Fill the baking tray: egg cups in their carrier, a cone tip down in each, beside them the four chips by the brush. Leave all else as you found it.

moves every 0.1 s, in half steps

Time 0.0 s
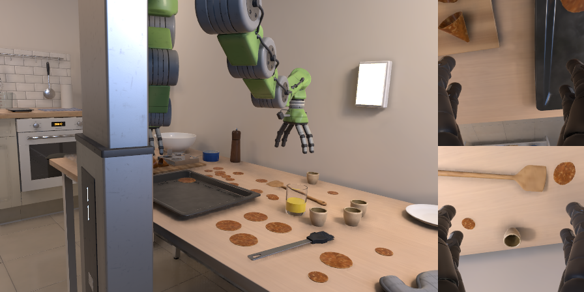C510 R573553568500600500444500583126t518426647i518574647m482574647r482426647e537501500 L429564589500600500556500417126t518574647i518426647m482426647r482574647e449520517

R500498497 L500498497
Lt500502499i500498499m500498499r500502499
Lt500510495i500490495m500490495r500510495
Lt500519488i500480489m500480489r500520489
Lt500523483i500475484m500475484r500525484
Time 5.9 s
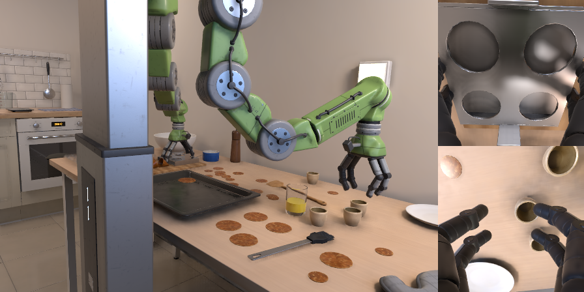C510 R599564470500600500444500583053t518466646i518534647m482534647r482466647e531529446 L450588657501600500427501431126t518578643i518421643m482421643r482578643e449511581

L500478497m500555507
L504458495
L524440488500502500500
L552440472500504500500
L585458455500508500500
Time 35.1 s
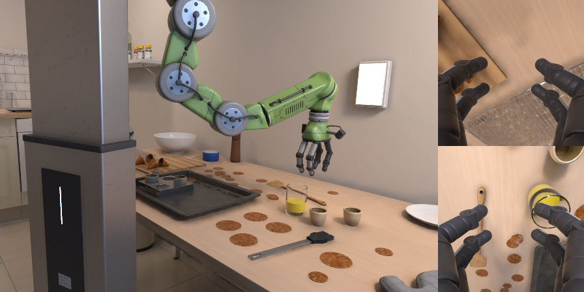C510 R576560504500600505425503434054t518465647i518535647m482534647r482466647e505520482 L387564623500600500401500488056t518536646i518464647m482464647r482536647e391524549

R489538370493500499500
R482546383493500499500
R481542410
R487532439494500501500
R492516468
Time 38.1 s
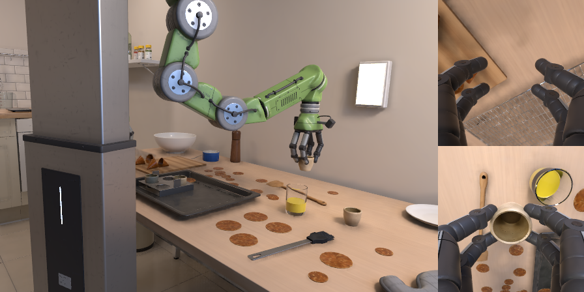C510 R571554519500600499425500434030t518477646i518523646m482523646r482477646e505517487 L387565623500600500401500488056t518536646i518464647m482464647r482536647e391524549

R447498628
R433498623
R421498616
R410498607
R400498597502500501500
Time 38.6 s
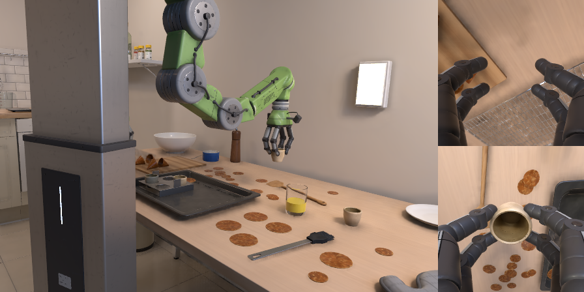C510 R552554549501600499425500434030t518477646i518523646m482523646r482477646e502518497 L387565623500600500401500488056t518536646i518464647m482464647r482536647e391524549

R390498584
R380498574
R372500561
R369500548
R364500532
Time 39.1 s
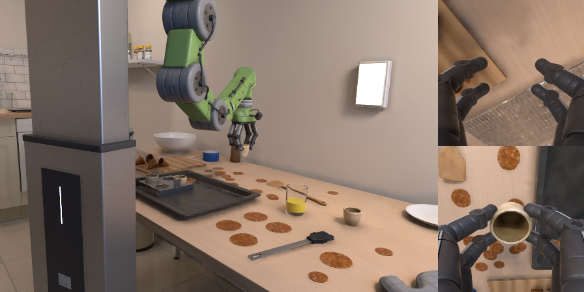C510 R520554566501600500424501434030t518477646i518523646m482523646r482477646e492520501 L387565623500600500401500488056t518536646i518464647m482464647r482536647e391524549

R360498518
R358500501
R361500486
R365500469
R367498456
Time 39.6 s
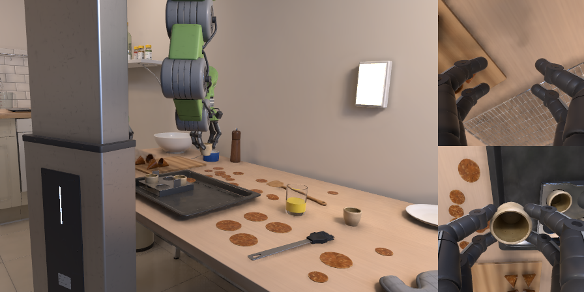C510 R484554564501600500424501434030t518477646i518523646m482523646r482477646e481520493 L387565623500600500401500488056t518536646i518464647m482464647r482536647e391524549

R374500438
R382502421
R391508408
R403522407498500503500
R424554421
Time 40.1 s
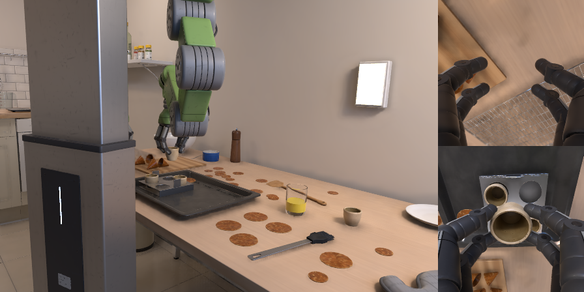C510 R456557544501600501424501434030t518477646i518523646m482523646r482477646e479522477 L387565622500600500401500488056t518536646i518464647m482464647r482536647e391524549

R447584441
R472584468
R488562486
R499534494
R501512496
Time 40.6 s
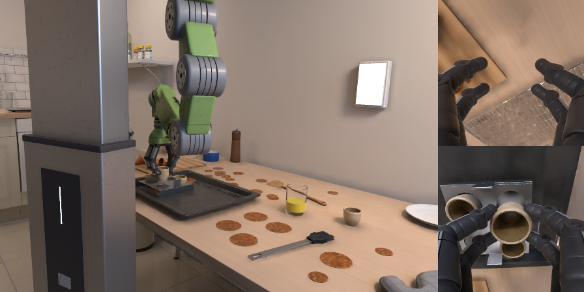C510 R451573538500600500424500434030t518477646i518523646m482523646r482477646e482533472 L387565623500600500401500488056t518536646i518464647m482464647r482536647e391524549

hold
hold
R502514497
R502530497500498500500
R502536497
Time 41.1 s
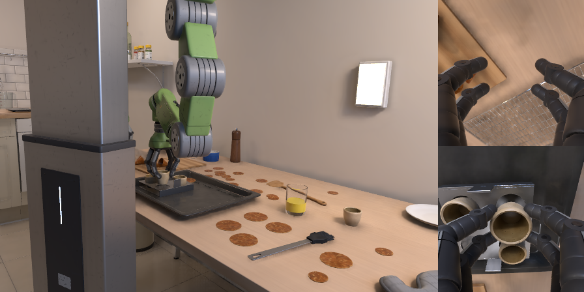C510 R451577538500600500425500434030t518477646i518523646m482523646r482477646e482535471 L387565623500600500401500488056t518536646i518464647m482464647r482536647e391524549

R500532497
R500528497
R500522497t500503499i500496499m500496499r500505499
R502516497t500501500i500499500m500499500r500502500
R501510498t500499500i500501500m500501500r500499500
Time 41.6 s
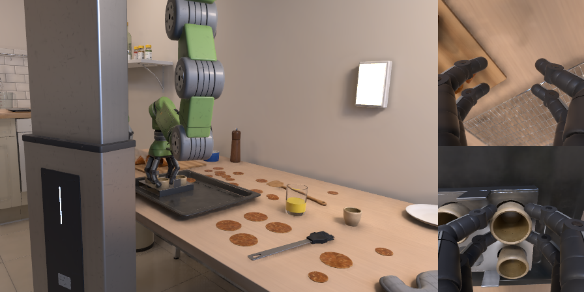C510 R451583538500600500425500434031t518477646i518524646m482523646r482477646e483537470 L387565623500600500401500488056t518536646i518464647m482464647r482536647e391524549

Ri500501500m500501500r500499500
Rt500498500i500502500m500502500r500498500
Rt500497500i500502500m500502500r500497500
Rt500495500i500505500m500505500r500495500
Rt500495500m500505500r500495500
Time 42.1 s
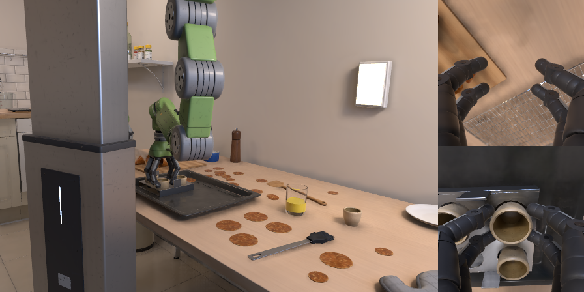C510 R451583538500600500425500434039t518472646i518527646m482527646r482473646e483537469 L387565623500600500401500488056t518536646i518464647m482464647r482536647e391524549

Ri500504500
R500494497
R503472500r500499500
R511450506t500497500i500503500m500503500r500497500
R541448535t500496500i500504500m500505500r500495500
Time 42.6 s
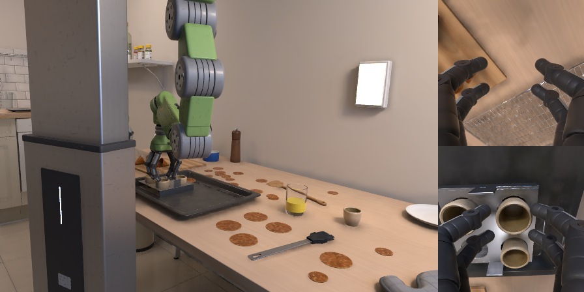C510 R453577539500600500425500434047t518469646i518531646m482531646r482469646e482536470 L387565623500600500401500488056t518536646i518464647m482464647r482536647e391524549

R574462565
R596474582
R605482584
R615488574501500498500
R622490561
